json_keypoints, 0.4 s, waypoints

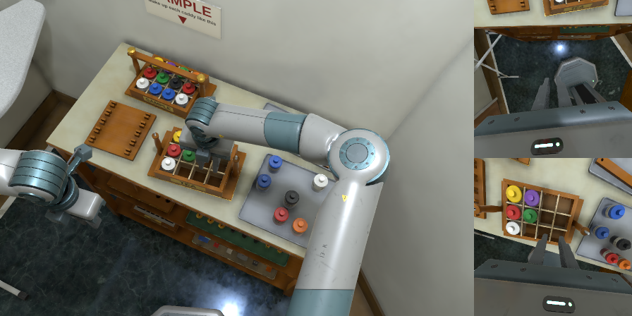R 605 -62 119, 1 0 -100, -17 -98 0, 30. L 392 180 247, 0 0 -100, -23 -97 0, 17. Base. Camera 175 -137 1087, 43 0 -90, 7 -100 3
{"right": {"points": [604.8, -61.9, 238.7, 609.8, -37.2, 118.8, 601.1, -86.0, 118.7]}, "left": {"points": [392.1, 180.5, 367.4, 387.9, 162.4, 247.4, 396.3, 198.4, 247.4]}, "base": [0.0, 0.0, 0.000]}

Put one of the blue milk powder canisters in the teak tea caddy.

{"right": {"points": [593.4, -201.4, 230.1, 597.1, -176.9, 110.1, 588.4, -225.8, 110.2]}, "left": {"points": [392.4, 180.1, 367.4, 388.2, 162.0, 247.4, 396.6, 198.0, 247.4]}}
